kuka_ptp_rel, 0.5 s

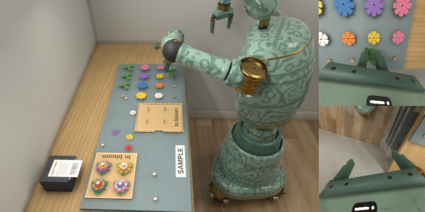R joints 138 72 -102 132 -111 122 -127, 378 -299 214, 0 0 -100, 57 82 -1, 110. L joints 119 12 -113 91 113 -81 113, 568 34 81, 24 3 -97, 20 -98 2, 22. Torso joints 210. Base. Camera 29 1109 924, 35 -64 -68, -89 -46 -2

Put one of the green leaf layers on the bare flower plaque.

L: PTP_REL {A1 1.44, A2 17.68, A3 -1.74, A4 7.93, A5 2.89, A6 -1.19, A7 -5.30}
L: GRIP(18.0)
